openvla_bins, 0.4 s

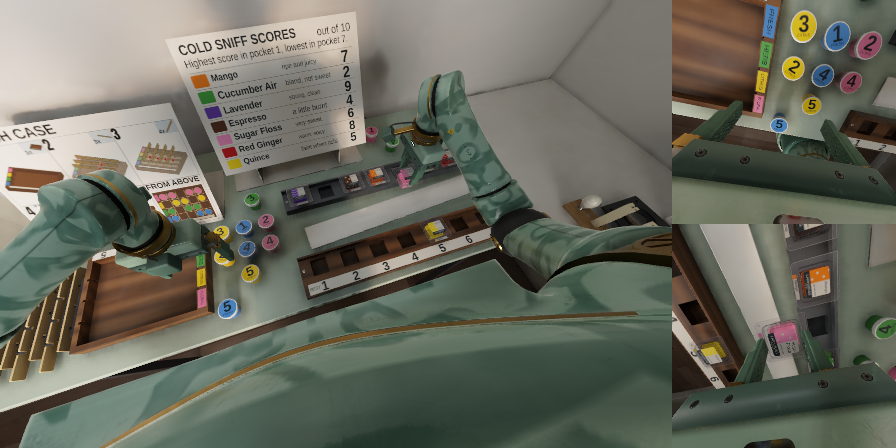R 195 -139 600, 0 45 89, -30 -85 43, 48. L -274 78 446, 0 46 89, 95 -27 14, 110. Base. Camera 573, 0 -46 -89

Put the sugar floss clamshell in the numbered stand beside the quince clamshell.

125 198 92 128 128 127 97 128 128 128 128 128 128 255 128 128 128
